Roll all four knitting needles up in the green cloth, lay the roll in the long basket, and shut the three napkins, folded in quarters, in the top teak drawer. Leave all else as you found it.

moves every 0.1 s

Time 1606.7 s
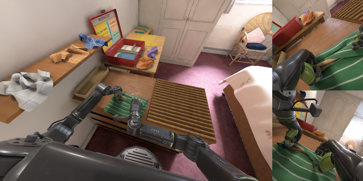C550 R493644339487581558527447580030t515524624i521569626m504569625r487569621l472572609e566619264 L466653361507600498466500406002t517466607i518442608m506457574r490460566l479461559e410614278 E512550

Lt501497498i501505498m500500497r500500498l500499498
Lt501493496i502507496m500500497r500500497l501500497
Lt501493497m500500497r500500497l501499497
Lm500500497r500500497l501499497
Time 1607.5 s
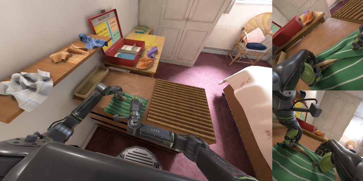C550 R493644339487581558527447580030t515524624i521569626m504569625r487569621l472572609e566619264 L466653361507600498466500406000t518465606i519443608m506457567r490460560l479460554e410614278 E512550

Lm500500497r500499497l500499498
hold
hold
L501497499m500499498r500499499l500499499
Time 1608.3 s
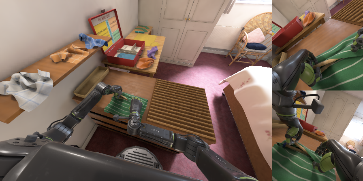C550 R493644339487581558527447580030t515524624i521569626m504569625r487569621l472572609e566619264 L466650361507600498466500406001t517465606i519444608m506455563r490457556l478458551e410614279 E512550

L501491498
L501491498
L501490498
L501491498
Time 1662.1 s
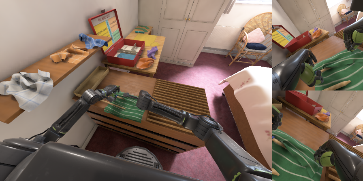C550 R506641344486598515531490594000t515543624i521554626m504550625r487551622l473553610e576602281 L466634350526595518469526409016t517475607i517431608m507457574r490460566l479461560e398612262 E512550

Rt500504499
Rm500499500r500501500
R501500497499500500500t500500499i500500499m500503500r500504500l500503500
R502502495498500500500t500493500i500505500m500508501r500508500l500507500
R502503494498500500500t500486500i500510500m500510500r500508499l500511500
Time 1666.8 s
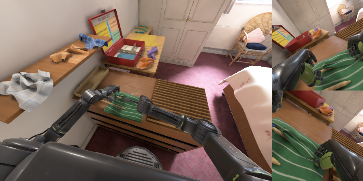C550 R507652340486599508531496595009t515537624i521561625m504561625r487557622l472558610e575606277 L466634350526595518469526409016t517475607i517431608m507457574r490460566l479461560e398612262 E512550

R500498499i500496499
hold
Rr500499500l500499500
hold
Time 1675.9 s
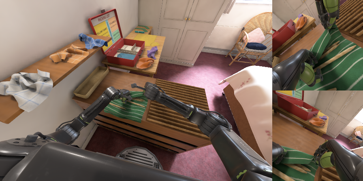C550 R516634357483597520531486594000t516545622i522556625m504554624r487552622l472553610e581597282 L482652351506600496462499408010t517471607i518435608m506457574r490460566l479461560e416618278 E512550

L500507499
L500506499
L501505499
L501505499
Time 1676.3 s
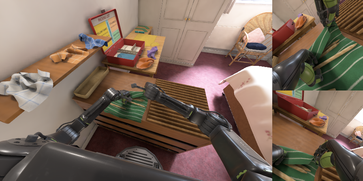C550 R516634357483597520531486594000t516545622i522556625m504554624r487552622l472553610e581597283 L482655351506600496462499408009t517471607i518436608m506457574r490460566l479461560e417618277 E512550

L500506498i500499500
L500506498
hold
hold
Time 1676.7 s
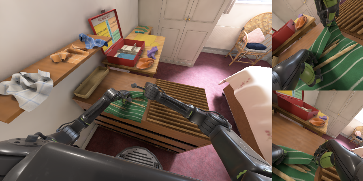C550 R516634358483597520531486594000t516545622i522556625m504554624r487552622l472553610e581597283 L482655352507600498462500408010t517471607i518435607m506457574r490460566l479461560e417618277 E512550

hold
Lt500495499i500503501
hold
Lt500496500i500504501
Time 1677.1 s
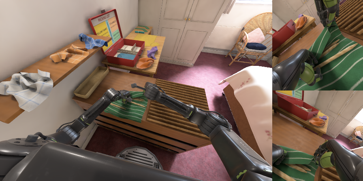C550 R516634358483597520531486594000t516545622i522556625m504554624r487552622l472553610e581597283 L482655352507600498462501408005t517467606i518437607m506457574r490460566l479461560e417618277 E512550

Li500504501
Li500504501
Lt500499500i500504501
Lt500503500i500504501
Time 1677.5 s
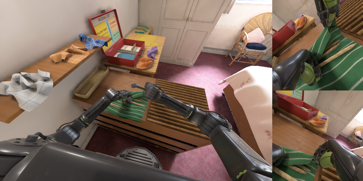C550 R516634358483597520531486594000t516545622i522556625m504554624r487552622l472553610e581597283 L482655352507600498462501408002t517466607i518440608m506457574r490460566l479461560e417618277 E512550

Li500504501
Li500505500
Li500505500
hold
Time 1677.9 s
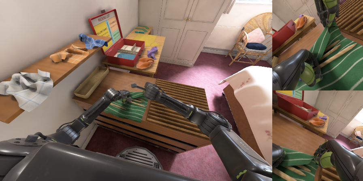C550 R516634358483597520531486594000t516545622i522556625m504554624r487552622l472553610e581597283 L482655352507600498462501408002t517469607i519446607m506457574r490460566l479461560e417618277 E512550

Li500504501
Lt501497499i500499501r500500499
Lt500494497i500501499m500500498r500499498l500500498
Lt501492496i501503498m500500497r500500497l500500497
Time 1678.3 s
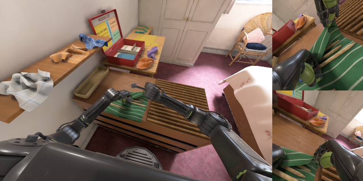C550 R516634358483597520531486594000t516545622i522556625m504554624r487552622l472553610e581597283 L482655352507600497462500408000t518467607i519447605m506457573r490460565l479461558e417618277 E512550

Lm500500497r500500497
Lt500496497i500502501m500500497r500500497l500500497
Lt500497498i500501502m500500497r500500497
Lt500496498m500500497r500500497l501499498
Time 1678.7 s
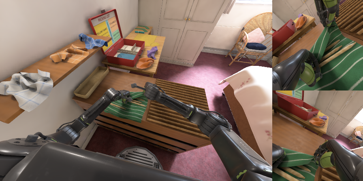C550 R516634358483597520531486594000t516545622i522556625m504554624r487552622l472553610e581597283 L482655352507600497462500408000t518465606i520449604m506457569r490460561l479461555e417618277 E512550

Lt500495498i500502501m500500497r500500497l501499498
hold
Li500502501m500500497r500499498l500499498
hold
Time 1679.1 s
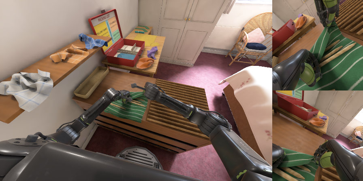C550 R516634358483597520531486594000t516545622i522556625m504554624r487552622l472553610e581597283 L482655352507600497462500408000t518465606i520451604m506457566r490459558l479459552e417618277 E512550

hold
L499504497t500495498i500501502m500499498r499499498l500499499
L498502496
L498499496
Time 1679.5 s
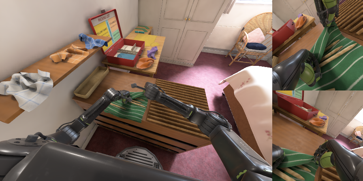C550 R516634358483597520531486594000t516545622i522556625m504554624r487552622l472553610e581597283 L482655351507600497462499408000t518464606i520451605m506456563r490458557l479458551e416618277 E512550

L498496496500500500500t500495498i500502501m500499499r500498499l500500499
L499493495m500500501r500499500l500500501
L499491495t500495498i500503499r500500501
L499491496500500499500i500504498r500500501
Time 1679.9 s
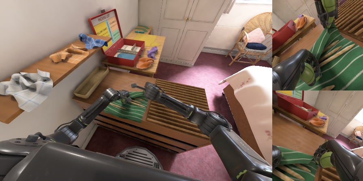C550 R516634357483597520531486594000t516545622i522556625m504554624r487552622l472553610e581597282 L481652349507600497462500408000t517462606i520451606m506456564r490458557l478458552e415618276 E512550

L499493497t501494498m500500499l501500500
L500496498r500499499l500500499
hold
Lt501494497
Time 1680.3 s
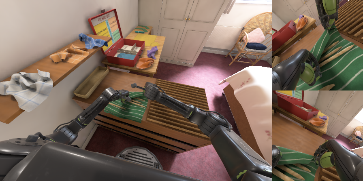C550 R516634357483597520531486594000t516545622i522556625m504554624r487552622l472553610e581597282 L481651349508600497462500408000t517462606i520451607m507456563r490457556l478458551e414618276 E512550

R501498500 L499496499501499500500t501495498i501503498m500500502r500501501l500501501
R502498502 L498493499502498499500t501498499i500498500m500501505r500500503l501502503
R503498504 L497489499502498498500t500501500i499492501m500501509r500503506l501502506
R504498505 L497487499503498498500m500500506r500502507l501501504
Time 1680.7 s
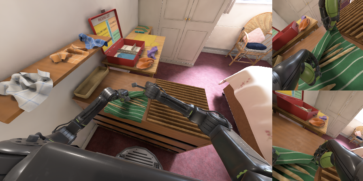C550 R517633359483597520531486594000t516545622i522556625m504554624r487552622l472553610e581597283 L480648349510600499464503407000t518462606i519446607m507457570r490459561l479461556e413618275 E512550

R504497506 L497486499503497498500t500503500i499493501m500500506
R504497506 L497487499503497498500t500504500i499495500m500500502l500500502
R504498505 L496487499503498497500m500500502r500500502
R504499505 L495487499504498497500t500504500i499497500l500500502
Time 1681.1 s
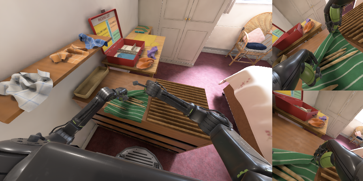C550 R518633361483597520531486594000t516545622i522556625m504554624r487552622l472553610e581596283 L479643349513599504468508406002t517466606i518440608m507457574r490460565l478461558e412617273 E512550

R505499506 L493489499504499497500
R504499506 L492490499504500497500t500503500i499496500
R504501506 L490490499505501496500
R505502506 L487490499505501495500t500504500i499496500
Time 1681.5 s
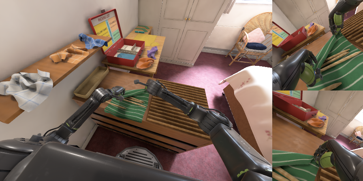C550 R520634365483597520531486594000t516545622i522556625m504554624r487552622l472553610e581595284 L474638349519597511469517407008t517469606i518436608m507456574r490460566l478461559e407616269 E512550

R505502506 L486491499505500495500i500498500
R505502506 L485491500506500496500t500504500i500497500
R505502506 L485492500506501496500
R504502506 L487493499505501496500t499503501i499497500
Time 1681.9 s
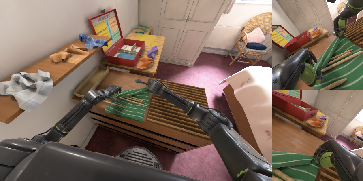C550 R522635368483597520531486594000t516545622i522556625m504554624r487552622l472553610e581595284 L468635350526595519469526409014t517474606i517432608m507456574r490460566l478461559e400613263 E512550

R503502504 L489495499504500496500
R503501503 L492496499503500497500t500502500i500499500
L495496500
hold
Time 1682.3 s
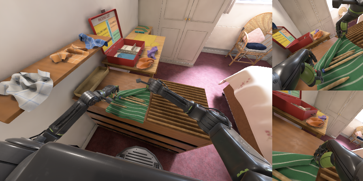C550 R523636369483597520531486594000t516545622i522556625m504554624r487552622l472553610e581595284 L465634350529593522470531410017t517476606i517431608m507456574r490460566l478461559e396611260 E512550

R501499499
hold
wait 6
Lt500503506i499494508m499500507r500501502l501500501
Lt501514515i500482516m498492527r500503515l501503509
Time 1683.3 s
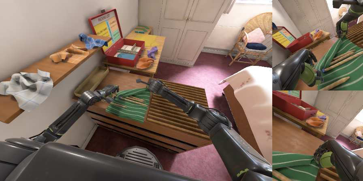C550 R523636369483597520531486594000t516545622i522556625m504554624r487552622l472553610e581595284 L465634350529593522470531410019t517477608i517429611m506457576r490460567l479461559e396611260 E512550

Lt500525517i501471515m498465546r498485543l500497531
Lt499529509i504473506m498442539r497446552l496469546
Lt499521502i504485500m500449520r498433534l491440533
Lt498510499i503494499m500472503l493447511
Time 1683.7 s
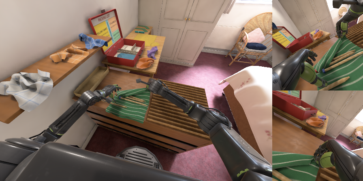C550 R523636369483597520531486594000t516545622i522556625m504554624r487552622l472553610e581595284 L465634350529593522470530409086t517505624i519397625m504411625r487427621l477444604e396611260 E512550

Lt498504499m500490500r500483498l498470496
Lm500497499r500495499l500487495
Ll500493496
R500498498 L503500499502500499500t500494501i500505501m500505500r500504500l500501500
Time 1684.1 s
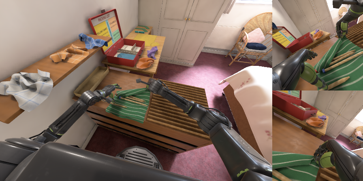C550 R523636369483597520531486594000t516545622i522556625m504554624r487552622l472553610e581595284 L465634350529593522470531410096t515512623i521395624m504394625r487394622l472398603e396611260 E512550

R498495496501500501500 L506501499504501498500r500504500
R497493494 L509502499506501497500t500492501i500510500m500512500r500511500l500505503
R497491493500500501500 L512502500507501496500t500494500m500505500r500504500l500503501
R497490493500500502500 L514503501508501496500t500488500i500506498m500512500r500511500l500505502
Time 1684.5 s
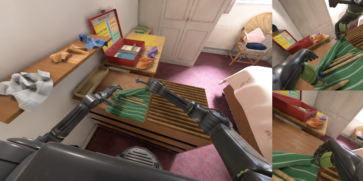C550 R522634368482596521531486594000t516545622i522556625m504554624r487552622l472553610e581595284 L468634351533590528471537412084t515504624i521406627m504404625r488403622l473404607e399613257 E512550

R496490493501499502500e504497500 L514503501508500496500t500493500m500505500r500510500l500506502
R496492492501499502500e504497500 L514503500508500495500t500488500i500512500m500512500r500511500l500510502
R496492492500500502500 L513503500508501496500t500498500i500503500m500501500l500505501
R496493492500500502500 L512504500507501497500t500493500i500504500m500501500r500504500l500503500
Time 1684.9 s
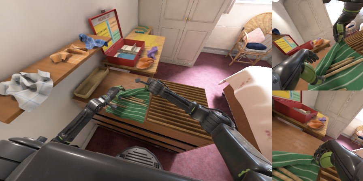C550 R519630365479595521531486594000t516545622i522556625m504554624r487552622l472553610e583595284 L474636352539583539473551418061t515491624i521416625m504414626r488415622l473415609e404618253 E512550

R496494492501500502500 L511504499506501497500t500496500i500505500m500505500r500505500l500504500
R497496492502499502500 L510505498505501497500m500511500r500505500
R497497491502499502500 L509505499505501497500t500496500i500505500m500505500r500505500l500504500
R497497491501500502500 L509506499505500497500t500496500i500505500m500505500r500505500l500504500
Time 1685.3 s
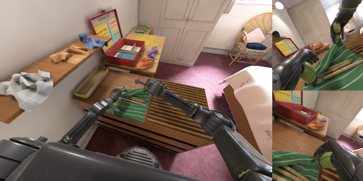C550 R517629361476594523531485594000t515545622i522556625m504554624r487552622l472553610e584596282 L479639352544578545474559423050t515487624i521421625m504421626r488421622l473419609e408620251 E512550

R496496491501500502500 L509506499505500498500t500496500m500504500
R497497491502500502500 L508506498505501498500t500496500i500504500m500505500r500503500l500503500
R497497492502499501500 L508505498504501498500t500500499i501500500m500501500
R497498493502499501500 L507504498503500498500t500495500i500503500m500502500r500502499l500503500
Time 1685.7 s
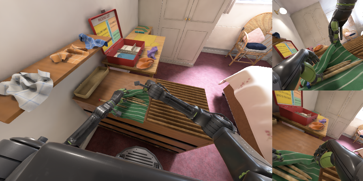C550 R516628358474593525531484594000t515545622i522556625m504554624r487552622l472553610e585598281 L482641352547573550476564428042t515482624i521425625m504426626r488425622l473423609e411622249 E512550

R498498494 L505503499503500499500t500496500m500502500
R499499496 L503502499t500497500i500502500r500501500
L502500499501500500500t500501500
Lt499500500
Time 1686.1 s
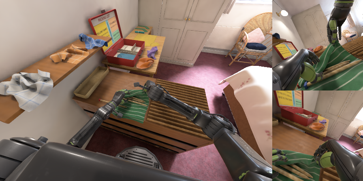C550 R515628357473593526531483594000t515545622i522556625m504554624r487552622l472553610e585598280 L484642352547571552476567429037t515479624i521427625m504427626r488427622l472425609e413623248 E512550

Lt500499500
Lt500499500
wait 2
L504498500501500499500t500503500i500498500m500498500r500498500l500497500
L509498501501501499500t500505500i500495500m500495500r500495500l500495500
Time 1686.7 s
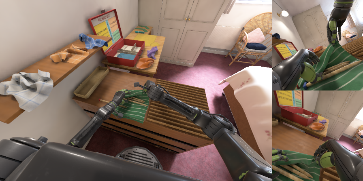C550 R515628357473593526531483594000t515545622i522556625m504554624r487552622l472553610e585598280 L485642352548570552477568430039t515480624i521426625m504426626r488426622l472423609e414624248 E512550

L513497501502501499500
L514497501502501498500t500505500i500495500m500495500r500495500l500495500
L515497501502501498500t500504500
L516497502502501499500t500505500i500495500m500495500r500495500l500495500
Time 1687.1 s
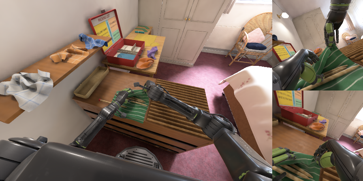C550 R515628357473593526531483594000t515545622i522556625m504554624r487552622l472553610e585598280 L491642353551568553477570432050t515486624i521420625m504420626r488420622l472417609e418625250 E512550

L515497503503501499500
L514496503503500498500t500505500i500496500m500495500r500495500l500496500
L512497504502500499500i500497500
L510498505502500499500l500498500
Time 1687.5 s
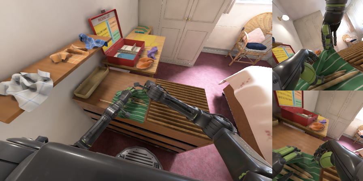C550 R515628357473593526531483594000t515545622i522556625m504554624r487552622l472553610e585598280 L497641356552565555478573435061t515491624i521415625m504415626r488414622l472412609e423627251 E512550

L508499507
L506500509501500499500t500501500i500499500m500499500
L506499512502500499500
L506500513r500499500
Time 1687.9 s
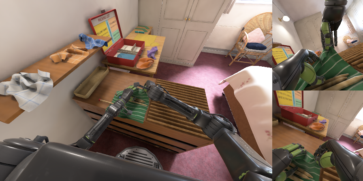C550 R515628357473593526531483594000t515545622i522556625m504554624r487552622l472553610e585598280 L500641360553563557479574437062t515492624i521415625m504414626r488414622l472412609e426627256 E512550

L505500512501500500500
L504500510501500500500
L504500508
L503500506501500500500
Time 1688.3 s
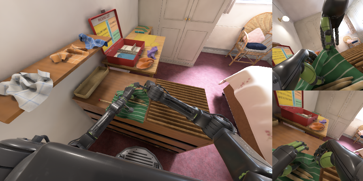C550 R515628357473593526531483594000t515545622i522556625m504554624r487552622l472553610e585598280 L502642365553562557479575437063t515492624i521414625m504414626r488413622l472412609e428627260 E512550

L500498503
L498498500t500499500i500501500m500501500r500501500
L496497500
L494497501r500504500l501504500
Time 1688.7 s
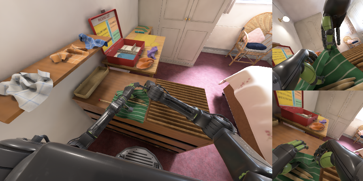C550 R515628357473593526531483594000t515545622i522556625m504554624r487552622l472553610e585598280 L501641366553562558479575438061t515491624i521415625m504415626r488414622l472412609e427627261 E512550

L492496501i500501500m500501500r500501500l500500499
L492496501500499501500t500499500r500503500l500503500
L492496502t501494500i500503500m500502500r500505500l500504500
L492496502t500497500m500503500r500501500l500502500
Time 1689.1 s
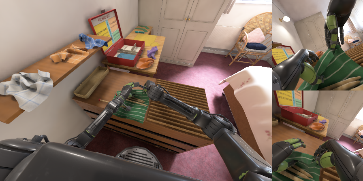C550 R515628357473593526531483594000t515545622i522556625m504554624r487552622l472553610e585598280 L497640367552563558479575437056t515488624i521417625m504416626r488419622l472417609e425626262 E512550

L491496501t500496500i500503500m500502500r500504500l500504500
L491497501501499501500t500499500m500503500r500500499l500500499
L490497501500499501500t500496500i500502500m500501500r500504500l500504500
L490497500t500499500i500502500m500503500r499500500l501500500
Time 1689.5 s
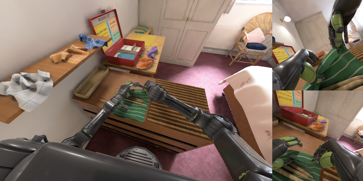C550 R515628357473593526531483594000t515545622i522556625m504554624r487552622l472553610e585598280 L493639368551563558479575437051t515485624i521420625m504419626r488421621l472420609e422625262 E512550

L489497500499499501500t500496500i500502500m500502500r500504500l500504500
L489498500499499501500t500499500i500503500m500503500r500501500l500501500
L489497500499499501500t500496500r500504500l500504500
L490497500499499501500t500499500i500503500m500503500r500501500l500500501
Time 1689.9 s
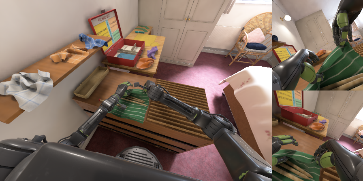C550 R515628357473593526531483594000t515545622i522556625m504554624r487552622l472553610e585598280 L488638368549565558479574436045t515482624i521423625m504422626r487425622l473423609e418624262 E512550

L490497500499500501500t500496500r500504500l500504500
L491498500499500501500t500499500i500502500m500503500r500501500l500501500
L494498500499500501500t500496500i500502500r500504500l500504500
L495498500t499500500i500501500r500501500l500501500
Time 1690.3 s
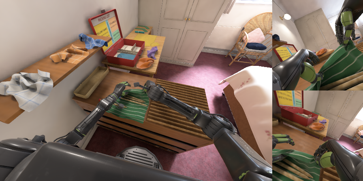C550 R515628357473593526531483594000t515545622i522556625m504554624r487552622l472553610e585598280 L484638368548566557478572434039t515479624i521426625m504425626r487428621l472426609e415622262 E512550

Lt500501500r500498500l500498500
hold
hold
L498499500500499501500t500499500m500501500r500503500l500503500
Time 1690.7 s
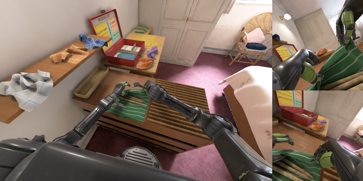C550 R515628357473593526531483594000t515545622i522556625m504554624r487552622l472553610e585598280 L484638368548567557478572434040t515481624i521426625m504426626r487425622l472423609e414622262 E512550

L496499500t500499500r500504500l500504500
L495498500t500494499i500503499m500502499r500506500l500505500
L494498501t500497500i500503500m500502500r500501500l501500500
L493499501t500495500i500503500m500502500r500502500l500503500
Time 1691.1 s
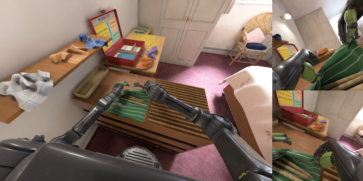C550 R515628357473593526531483594000t515545622i522556625m504554624r487552622l472553610e585598280 L481638369547567557478572434034t515477624i521428625m504428625r487430622l473427609e412621262 E512550

L493499501499499501500t500500501m500502500r500499500l500499500
L494499500t500496500i500502500r500503500l500504500
R501498498 L495498500t499500500m500502500r500499500l500499500
L495498500t500495499i500502500r500504500l500504500
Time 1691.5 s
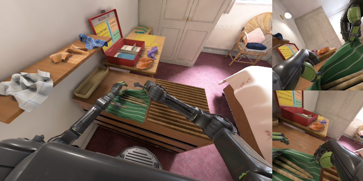C550 R515627357473593526531483594000t515545622i522556625m504554624r487552622l472553610e585598280 L478638370546568557478571433029t515475624i521430625m504430625r487431622l472429609e411620262 E512550

L496499499t500498500i500504500m500504500r500502500l500501500
L498500498499500501500t500495499i500502500m500501500r500504500l500504500
L499500498t500497500i500503500m500504500r500503500l500503500
L499500498i500501500m500501500r500504500l500504500
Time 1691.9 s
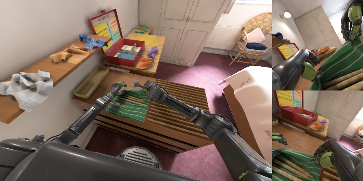C550 R515627357473593526531483594000t515545622i522556625m504554624r487552622l472553610e585598280 L477638369546569556477570433021t516470624i521434625m504434625r487436622l472434610e409619262 E512550

L499501497499500500500t500493498i500504499m500503499l500503500
L499501497t499497500i500504500m500505500r500503500l500503500
L499501497499500501500r500505500l500505500
L499500497499500501500i500503501m500504501
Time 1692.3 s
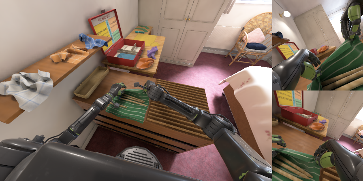C550 R515627357473593526531483594000t515545622i522556625m504554624r487552622l472553610e585598280 L476639368545570555477569431013t515467624i521438625m504438625r487441622l472439610e409619262 E512550

L500500497499500500500t500498501i500504500m500505500r500504500l501504500
L500499498498500500500i500505500m500505500
L501499498t500496500i500505500m500506500r500505500l500506500
L501498499499500501500t500495500i500505500m500505500r500505500l500506500
